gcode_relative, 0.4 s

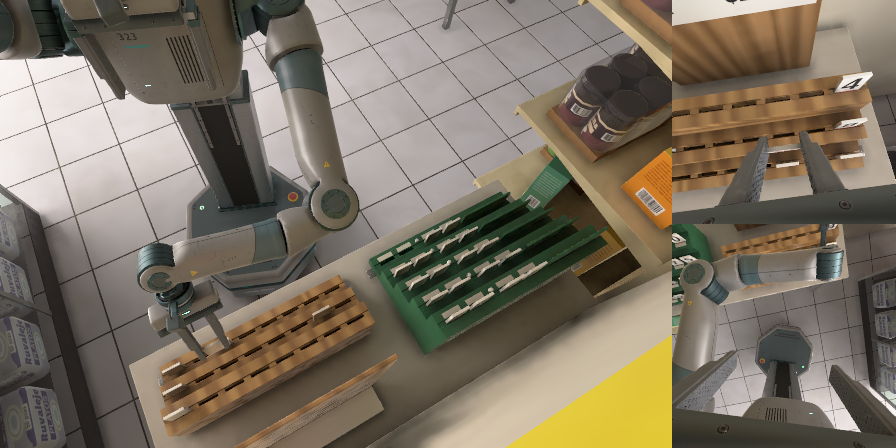R 358 51 643, 0 0 -100, 0 -100 0, 128. L 672 5 182, 41 15 -90, 35 -94 1, 43. Base. Camera 867 236 1150, -42 7 -90, 14 99 1

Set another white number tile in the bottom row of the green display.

T1 G91 G1 X0.0 Y1.4 Z-0.1
T2 G91 G1 X-42.0 Y88.7 Z-8.3 A0.0 B0.0 C0.0 S32.9
